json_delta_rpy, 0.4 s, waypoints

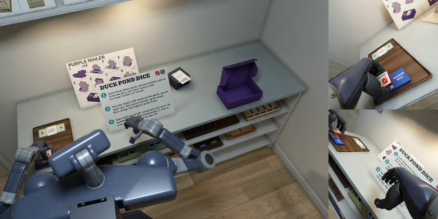R 406 -155 154, 20 13 -97, 83 51 24, 60, tips 15 9 124, 21 84 125, 4 84 125, -13 85 121, -27 87 109. L 432 311 64, 5 -10 -99, -99 -13 -3, 34, tips 14 -20 124, 21 -69 125, 4 -70 125, -12 -70 122, -28 -67 109. Base. Camera -400 -158 1290, 62 -13 -77, -22 -98 -1

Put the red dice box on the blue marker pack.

{"right": {"position": {"x": 0.1, "y": 0.2, "z": 0.0}, "thumb": {"thumb_x": 0.1, "thumb_y": 0.3, "thumb_z": 0.0}, "index": {"index_x": -0.2, "index_y": -0.4, "index_z": 0.0}, "middle": {"middle_x": 0.0, "middle_y": 0.1, "middle_z": 0.0}, "ring": {"ring_x": 0.0, "ring_y": -0.4, "ring_z": 0.0}, "little": {"little_x": 0.0, "little_y": -0.2, "little_z": 0.0}}, "left": {"position": {"x": -1.8, "y": -0.2, "z": -29.0}, "rotation": {"roll": 0.1, "pitch": 0.3, "yaw": 1.4}, "grip": 0.20, "thumb": {"thumb_x": -1.0, "thumb_y": -28.1, "thumb_z": -8.0}, "index": {"index_x": -0.5, "index_y": 14.5, "index_z": -4.2}, "middle": {"middle_x": 0.9, "middle_y": 7.6, "middle_z": -2.5}, "ring": {"ring_x": 0.4, "ring_y": 4.3, "ring_z": -1.0}, "little": {"little_x": 0.4, "little_y": 0.6, "little_z": -0.3}}}
